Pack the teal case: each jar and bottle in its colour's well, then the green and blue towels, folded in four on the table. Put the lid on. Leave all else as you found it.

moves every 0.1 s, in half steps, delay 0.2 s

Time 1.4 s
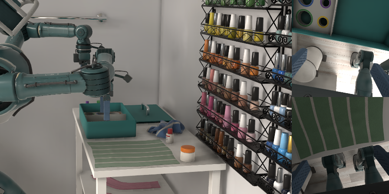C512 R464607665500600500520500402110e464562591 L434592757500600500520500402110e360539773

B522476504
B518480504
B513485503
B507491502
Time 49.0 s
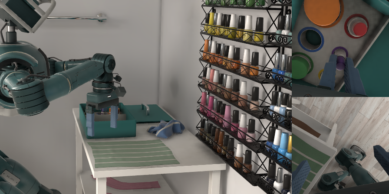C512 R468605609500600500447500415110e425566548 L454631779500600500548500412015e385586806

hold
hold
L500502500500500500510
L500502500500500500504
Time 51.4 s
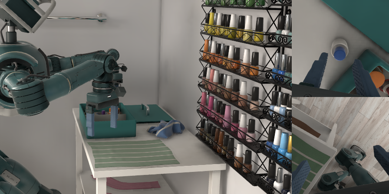C512 R468605609500600500447500415110e425566548 L461625822501600499560499420044e388583806

L499536502
L500522500
hold
hold
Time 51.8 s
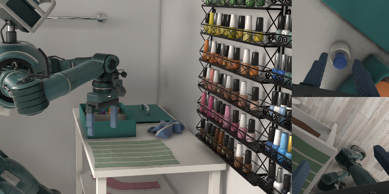C512 R468605609500600500447500415110e425566548 L461633822501600500560499420044e388584806

L500500500500500500465
hold
hold
hold
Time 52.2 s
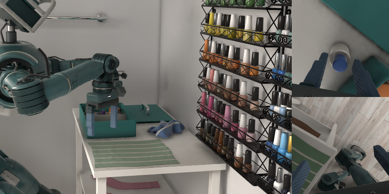C512 R468605609500600500447500415110e425566548 L461634822501600500560499420039e388584806

hold
hold
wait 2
L500472500
L498440499
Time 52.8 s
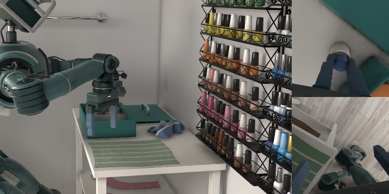C512 R468605609500600500447500415110e425566548 L461634822501600500560499420022e388584806

L496416489
L490410474
L481426450
L471452427
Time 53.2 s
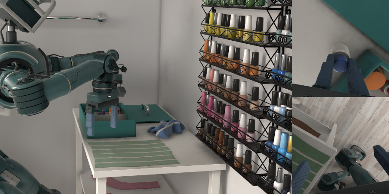C512 R468605609500600500447500415110e425566548 L461623821501600500560499420022e388582806

L465476412
L464498409
L470524424
L478544443
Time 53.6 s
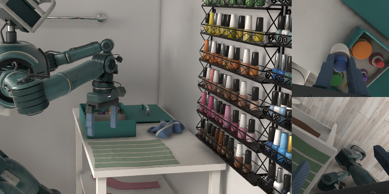C512 R468605609500600500447500415110e425566548 L455611806501600500560499420022e383579808

L489552469499498502500
L496550489
L498532499e494498501
hold
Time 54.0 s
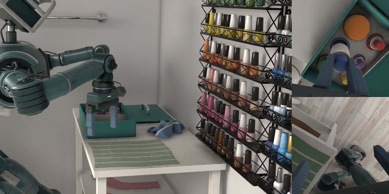C512 R468605609500600500447500415110e425566548 L450619794501600500560500420022e378580808

hold
hold
L503510500
L503520500
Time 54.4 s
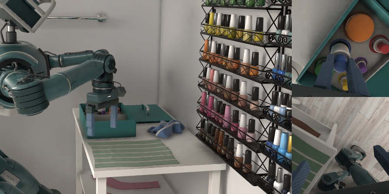C512 R468605609500600500447500415110e425566548 L450623794500600500561500421022e377579808

L501522498
L500518500
L500522500
L500528500
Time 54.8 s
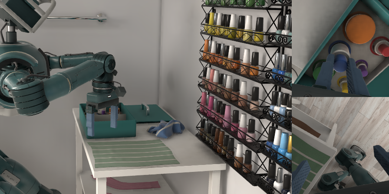C512 R468605609500600500447500415110e425566548 L450626794500600500561500420022e377580808

L500528500
L500522500
L500512500
hold
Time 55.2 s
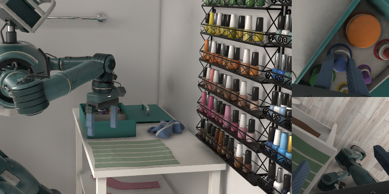C512 R468605609500600500447500415110e425566548 L450632794500600500561500420022e376581808

hold
R522510514500506500460 L500504500500500500510
R545520530500514500460 L500500500500500500504
R562530541499522502460 L502476501
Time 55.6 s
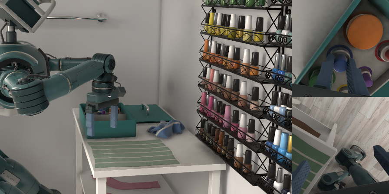C512 R468606609500600501446500416110e425566548 L450633794501600500561500420022e376582808

R573534546500528500460 L501446498500502500514
R579536548498532499460 L506428492500504500500
R580534550498536499466 L515428481500510500500
R582532551500538500500e566504556 L536460457499524502500
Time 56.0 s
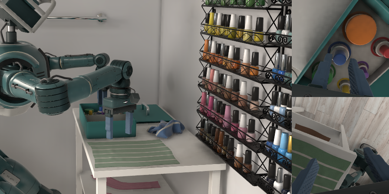C512 R483612618499600500432500427074e439567555 L451625793501600500560500420034e377581808

R582528551501538498500 L553494435499538502500
R585522553500538497500 L557510430500546500500
R582520554498538499500 L552508436500548500500e567504479
R582518554498536499500 L548508441500550500500e558492481
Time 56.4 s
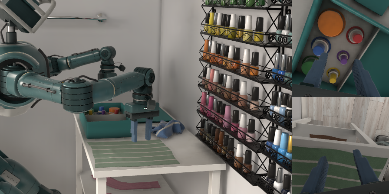C512 R501619629499600500414499449044e454569568 L459618783500600499541499409044e388583806

R584522552500534497500 L548508441498550499500e558496477
R579534548501528498500 L548508441498550499500
R574546545501520498500 L548506441498550499500e558498471
R557548534498510499500 L545506442500550500500e555488472
